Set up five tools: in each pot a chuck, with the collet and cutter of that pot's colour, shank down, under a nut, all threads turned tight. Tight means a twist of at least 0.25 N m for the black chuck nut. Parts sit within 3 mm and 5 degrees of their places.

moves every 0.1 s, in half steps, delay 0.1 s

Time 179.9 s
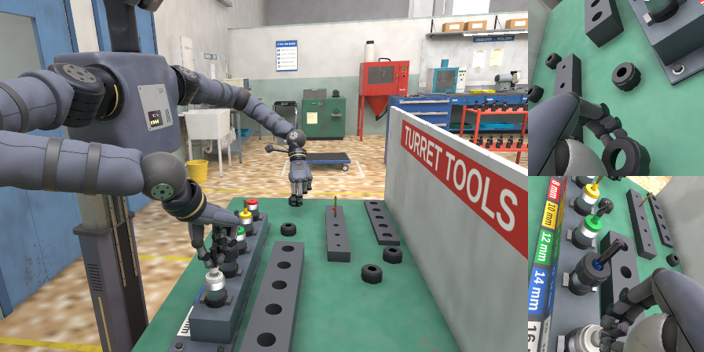C517 R470585396500600500558500582007t515534624i524556626m505555625r490543556l478542551e387515348 L520608533500600500499500600043t515487624i524430626m506430626r490460560l479460554e471526606

L451452422500516500500
L451452420500516500500t501477496r500499498l500499498
R500500500 L451452420500516500500
L451452422498516500500
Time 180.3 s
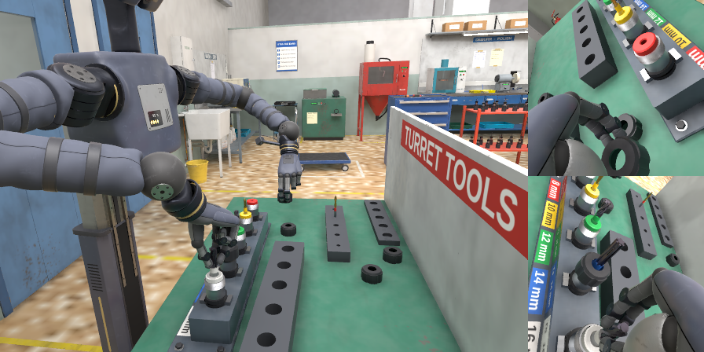C517 R470585396500600500558500582007t515534624i524556626m505555625r490543556l478542551e387515348 L509598516500600500511500599043t515487624i523430625m505431626r490459557l478459552e475525604

L451450422498516502500r499499499l500499499
L451450422500516502500
L451452422500516500500e548502456
L451452422500516500500r500498499e550500452
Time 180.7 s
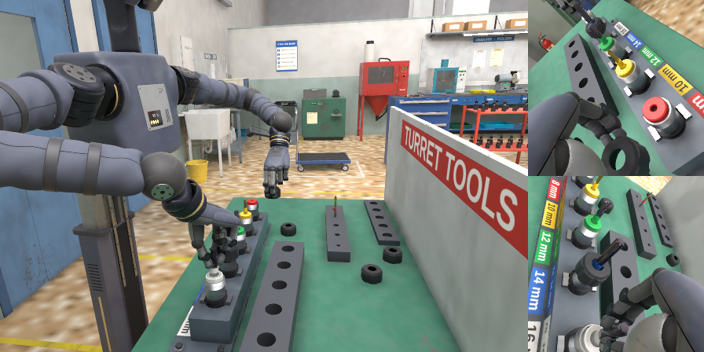C517 R470585396500600500558500582007t515534624i524556626m505555625r490543556l478542551e387515348 L499588499500600500522500597043t515487624i523429625m505430626r490458556l478458551e482527598

L451452422500516500500e552502442
L451452422498518500500e551502434
L453454422498518502500
L457462428500514502500
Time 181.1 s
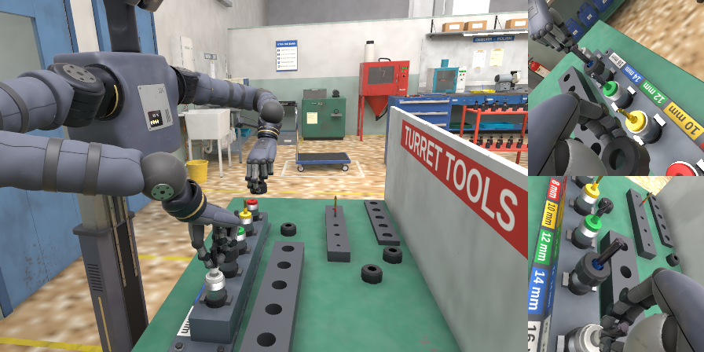C517 R470585396500600500558500582007t515534624i524556626m505555625r490543556l478542551e387515348 L488578482500600500535500594043t515487624i523429625m505430626r490457556l478458551e494527585

L461472438500512500500
L472484456500510500500
L482494474498506500500
L492498488
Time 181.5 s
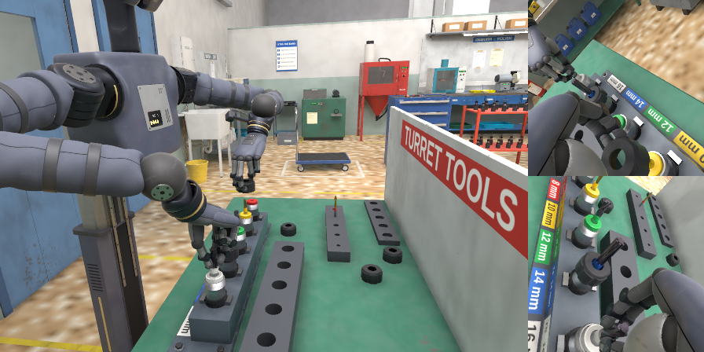C517 R470585396500600500558500582007t515534624i524556626m505555625r490543556l478542551e387515348 L481573470500600500543500590043t515487624i523429625m505430626r490457556l478458551e502527571

L496498498
L500498502500500500500
hold
L500500500
L498504496
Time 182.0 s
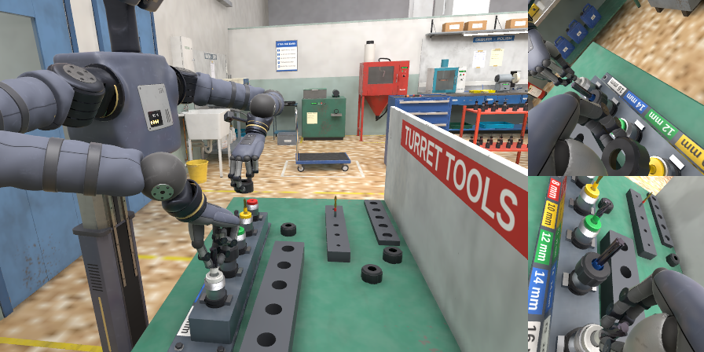C517 R470585396500600500558500582007t515534624i524556626m505555625r490543556l478542551e387515348 L480573470500600500543500590043t515487624i523429625m505430626r490457556l478458551e502528569

L498510494t500478496m501511496
L498514496
L498518500
L498532500
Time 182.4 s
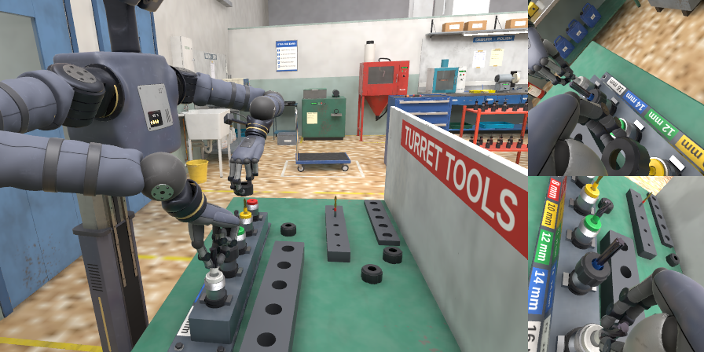C517 R470585396500600500558500582007t515534624i524556626m505555625r490543556l478542551e387515348 L480575469500600500543500590043t515487624i524430625m506430626r490457556l478458551e502529568

L500546500
L500554502
L500552500e494518500
L500544500
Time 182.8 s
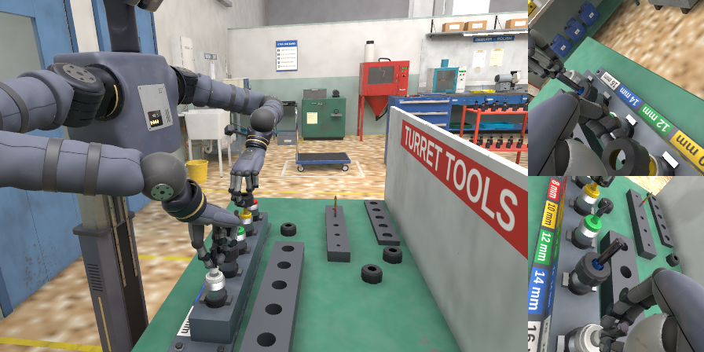C517 R470585396500600500558500582007t515534624i524556626m505555625r490543556l478542551e387515348 L480584469500600500543500590043t515488624i524430625m507430626r490457556l478458551e501534568

L500532500
L498522502
L500514500
L500512500
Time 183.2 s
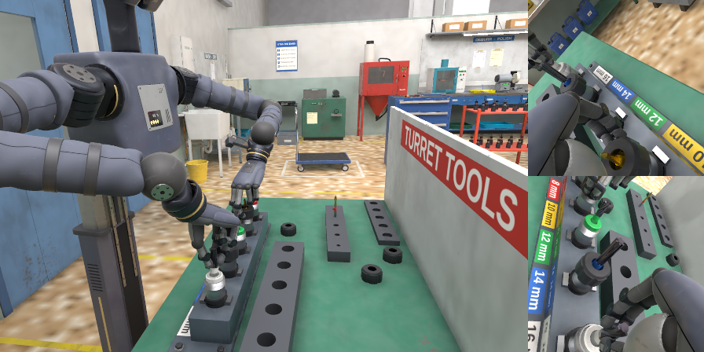C517 R470585396500600500558500582007t515534624i524556626m505555625r490543556l478542551e387515348 L480592469500600500543500590043t515488624i524430625m507430626r490457556l478458551e500537568

L500508500500504500500
L500504502500520500500
L500500502500540500500
L500500502500564498500
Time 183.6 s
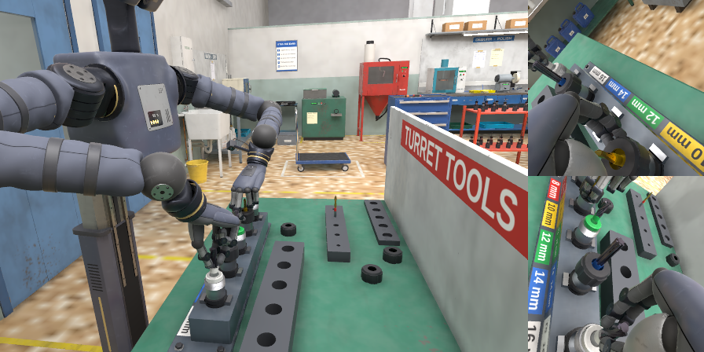C517 R470585396500600500558500582007t515534624i524556626m505555625r490543556l478542551e387515348 L480593469500600500548501587043t515487624i524429625m507430626r490457556l478458551e500537567

L500500502500584498500
L500500502500592500500
L500500502502594500500
L500500502502594500500e517492414
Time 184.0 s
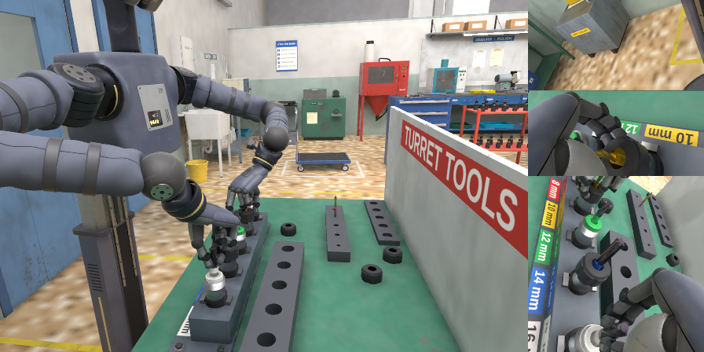C517 R470585396500600500558500582007t515534624i524556626m505555625r490543556l478542551e387515348 L480593469500600499588500548043t515487624i524429625m507430626r490457556l478458551e504537556

L502500500500594498500
L502500500500594498500
L502500500500594498500e505484416
L504500500500594498500
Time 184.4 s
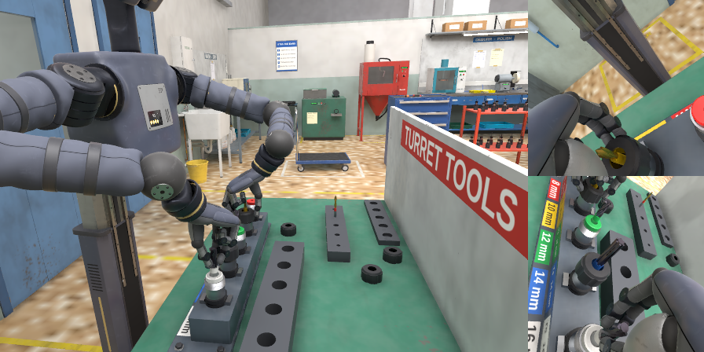C517 R470585396500600500558500582007t515534624i524556626m505555625r490543556l478542551e387515348 L479593470500600499598500481043t516487624i524429625m507430626r490457556l478458551e506536539

L504500500500592498500
L502500500502576498500e498482442
L502500498500556498500e502470456
L502500498500530498500
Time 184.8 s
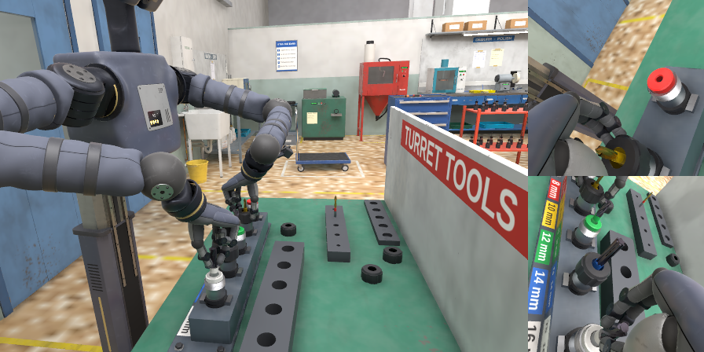C517 R470585396500600500558500582007t515534624i524556626m505555625r490543556l478542551e387515348 L480593470499600500567501426043t516487624i524429625m507430626r490457556l478458551e506532524

hold
hold
Rt500511497i499493497m500495497 Lt499484498i499509498m500509497
R500498500t500504499i499498499m500498499 L502498496t500495499i500503499m500503499
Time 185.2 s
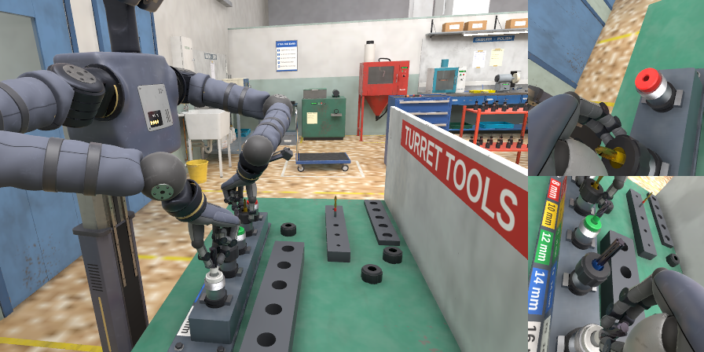C517 R470585396500600500558500582007t515534624i524556626m505555625r490543556l478542551e387516348 L480593471499600500557501418043t516487624i524428625m507430626r490457556l478458551e507529521

R500496500t500499500i500501500m500501500 Lt500501500i500499500m500499500
Rt500498500i500503500m500502500 L502496498t500502500i500498500m500498500
R500494500t500497500i500503500m500503500 L502494498t500504500i499498500m500498500
R502490500t500496500i500504500m500504500 L502492500t500505500i499497500m500497500
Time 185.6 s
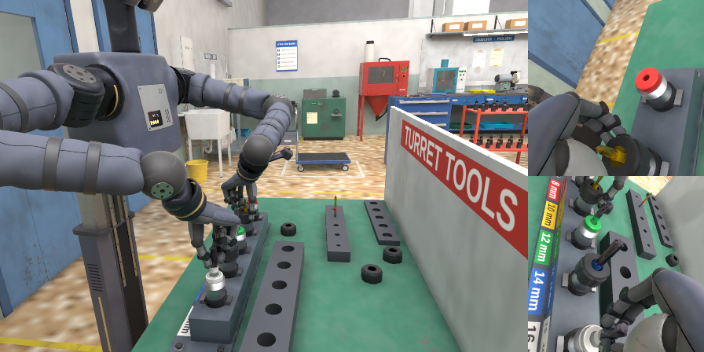C517 R470585396500600500558500582011t515531624i524558626m505557626r490543556l478542551e387515348 L480593470499600500557501418047t516488624i524426625m507427626r490457556l478458551e507529521

R510478504t500489500i500513500m500514500r500498504l500499504 L500484500t499510500i499486500m500484499r500502504l500502504e506474500
R522466510500502500500t500482500i500519500m500520500l500499503 L500476500t499505500i500486500m500484499l500501503e508460496
R540460518500504500500t500477500i499520500m500524500r500498507l501498506 L500476500t499501500i500491500m500490499r500502507l501502506e506466496
R556464524500506500500t500485500i500517500m501517500r500499504l500500503 L500482500500498500500i500499500m500499500r500500504l501500503
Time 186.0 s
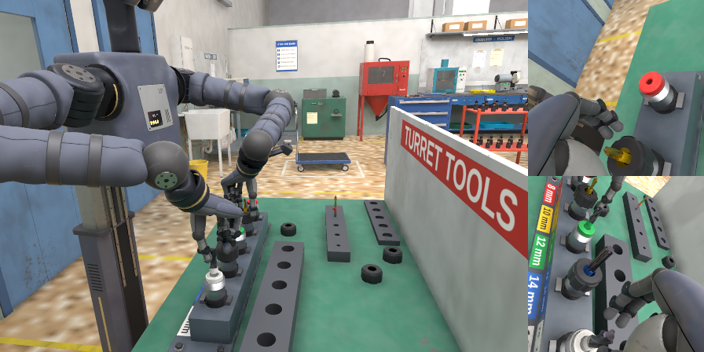C517 R472580397500600500558499581034t515521625i524570626m505570626r490542559l478541553e388516348 L480590470500600500557500418067t516496624i523414626m507414626r490459559l478460553e508524521

R572492531500508502500r500500504l500500503 L502490500500480500500r500500504l500500503
R584520537500510502500r500500502l500500502e590540507 L502498502500456500500r500500502l500500502
R592536541500510500500r500500502e596536513 L502502502500428502500r500500502
R594542541498510498500r500500502e594540521 L502500502500408502500r500500502
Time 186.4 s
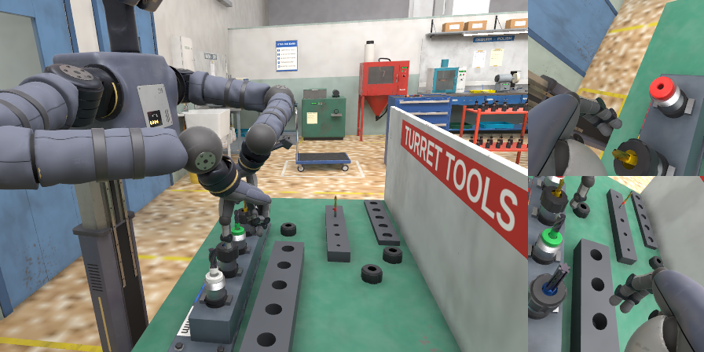C517 R487578403499600501563500578065t515506625i524586626m506587626r490541564l478540557e403522348 L480587470500600500569500428067t515494624i523412626m507412626r490459564l478460557e508523524

R592544543498512498500l501500501e590542529 L500500502500400500500l501500501e503524586
R590542543500512498500r500499501 L498500502498400500500r500501501
R590542541500510498500r500499501 L498498502498400500500
R592542539500510498500l500499501 L500498500500400500500
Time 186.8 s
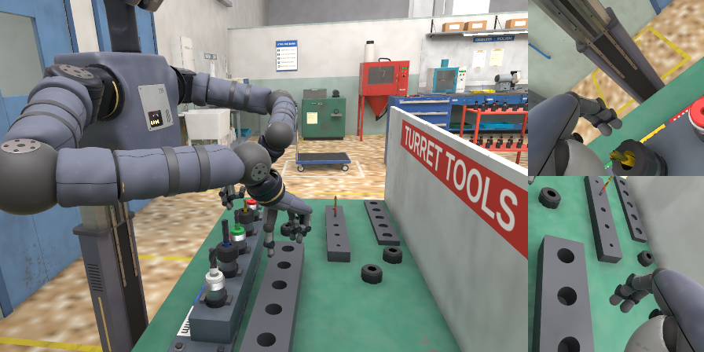C517 R507587412499600500569500572066t515506625i524587626m506587626r490541566l479540559e424531354 L480588470500600500600500490067t515494624i523413626m507413626r490459566l479460559e509527541

R592544539500510498500 L500500500500398502500e485498590
R590544539498510500500 L500500502500400502500
R586542537498510500500 L500500502498404500500
R582538535500510498500 L498500500498410500500
